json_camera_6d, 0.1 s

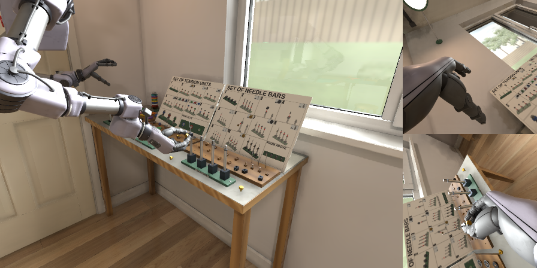R -57 6 843, 72 -25 65, 44 88 -15, 8, tips 15 36 124, 21 58 125, 5 58 125, -12 42 56, -28 40 51. L -490 -325 1251, 84 22 49, -41 86 31, 96, tips 15 12 123, 26 -105 124, 5 -106 125, -16 -106 122, -40 -102 103. Base. Camera 434, 1 -94 -35
{"right": {"position": [-0.057, 0.006, 0.843], "rotation": [0.540, -0.400, -0.741, 0.443, 0.883, -0.153], "gripper": 0.008, "thumb": [0.015, 0.036, 0.124], "index": [0.021, 0.058, 0.125], "middle": [0.005, 0.058, 0.125], "ring": [-0.012, 0.042, 0.056], "little": [-0.028, 0.040, 0.051]}, "left": {"position": [-0.490, -0.325, 1.251], "rotation": [0.355, 0.459, -0.814, -0.406, 0.861, 0.308], "gripper": 0.096, "thumb": [0.015, 0.012, 0.123], "index": [0.026, -0.105, 0.124], "middle": [0.005, -0.106, 0.125], "ring": [-0.016, -0.106, 0.122], "little": [-0.040, -0.102, 0.103]}, "base": [0.000, 0.000, 0.000]}

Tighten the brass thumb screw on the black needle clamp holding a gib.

{"right": {"position": [-0.057, 0.006, 0.843], "rotation": [0.545, -0.404, -0.735, 0.444, 0.882, -0.156], "gripper": 0.000, "thumb": [0.016, 0.045, 0.121], "index": [0.022, 0.055, 0.124], "middle": [0.005, 0.053, 0.123], "ring": [-0.012, 0.043, 0.056], "little": [-0.027, 0.040, 0.051]}, "left": {"position": [-0.490, -0.325, 1.252], "rotation": [0.356, 0.458, -0.814, -0.408, 0.860, 0.306], "gripper": 0.096, "thumb": [0.015, 0.012, 0.123], "index": [0.026, -0.105, 0.124], "middle": [0.005, -0.106, 0.125], "ring": [-0.016, -0.106, 0.122], "little": [-0.040, -0.102, 0.103]}, "base": [0.000, 0.000, 0.000]}
